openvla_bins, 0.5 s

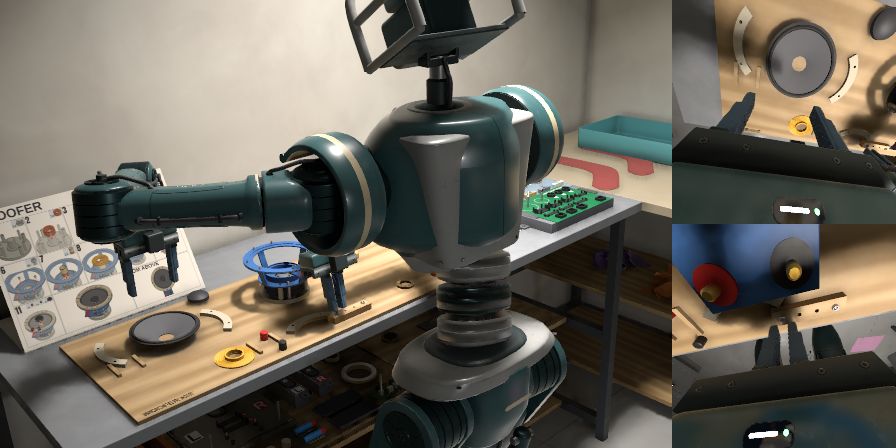R 2 163 1609, 19 96 20, 77 -27 57, 13. L -350 112 1503, 6 93 37, 77 -27 57, 77. Base. Camera 776, -6 -93 -36

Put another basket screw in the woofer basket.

128 138 132 129 128 129 29 128 128 128 128 128 128 179 128 128 128
